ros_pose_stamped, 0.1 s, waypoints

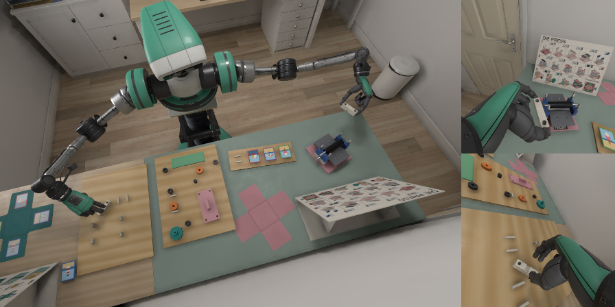R 531 -489 77, 0 -1 -100, 68 74 -1, 28, tips 15 25 125, 24 69 125, 6 68 125, -10 40 66, -21 39 60. L 409 701 202, 31 -58 -75, -86 -50 3, 43, tips 14 -8 124, 15 -86 125, 6 -45 63, -10 -42 56, -22 -42 51. Base. Camera 883 60 1021, -43 7 -90, 24 97 -4
right_pose: {position: {x: 0.5306, y: -0.4893, z: 0.0768}, orientation: {x: 0.364, y: 0.932, z: -0.004, w: 0.001}}
right_gripper: {position: 0.0284}
right_thumb: {thumb_x: 0.0147, thumb_y: 0.0253, thumb_z: 0.1245}
right_index: {index_x: 0.0238, index_y: 0.0689, index_z: 0.1255}
right_middle: {middle_x: 0.0064, middle_y: 0.0684, middle_z: 0.1252}
right_ring: {ring_x: -0.0096, ring_y: 0.0400, ring_z: 0.0658}
right_little: {little_x: -0.0210, little_y: 0.0388, little_z: 0.0601}
left_pose: {position: {x: 0.4089, y: 0.7013, z: 0.2016}, orientation: {x: 0.814, y: -0.462, z: 0.299, w: 0.188}}
left_gripper: {position: 0.0431}
left_thumb: {thumb_x: 0.0143, thumb_y: -0.0075, thumb_z: 0.1243}
left_index: {index_x: 0.0145, index_y: -0.0861, index_z: 0.1253}
left_middle: {middle_x: 0.0060, middle_y: -0.0452, middle_z: 0.0630}
left_ring: {ring_x: -0.0099, ring_y: -0.0420, ring_z: 0.0560}
left_little: {little_x: -0.0219, little_y: -0.0416, little_z: 0.0507}
base: {forward: 0.0000, left: 0.0000, turn_left: 0.000}

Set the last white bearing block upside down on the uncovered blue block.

right_pose: {position: {x: 0.5308, y: -0.4894, z: 0.0766}, orientation: {x: 0.364, y: 0.932, z: -0.004, w: 0.000}}
right_gripper: {position: 0.0280}
right_thumb: {thumb_x: 0.0147, thumb_y: 0.0254, thumb_z: 0.1245}
right_middle: {middle_x: 0.0063, middle_y: 0.0675, middle_z: 0.1252}
right_ring: {ring_x: -0.0097, ring_y: 0.0402, ring_z: 0.0653}
right_little: {little_x: -0.0216, little_y: 0.0397, little_z: 0.0592}
left_pose: {position: {x: 0.4053, y: 0.7126, z: 0.1981}, orientation: {x: 0.814, y: -0.465, z: 0.298, w: 0.179}}
left_gripper: {position: 0.0279}
left_thumb: {thumb_x: 0.0170, thumb_y: -0.0376, thumb_z: 0.1194}
left_index: {index_x: 0.0178, index_y: -0.0559, index_z: 0.1212}
left_middle: {middle_x: 0.0060, middle_y: -0.0440, middle_z: 0.0633}
left_ring: {ring_x: -0.0095, ring_y: -0.0408, ring_z: 0.0574}
left_little: {little_x: -0.0215, little_y: -0.0416, little_z: 0.0506}
base: {forward: -0.0002, left: -0.0005, turn_left: 0.000}
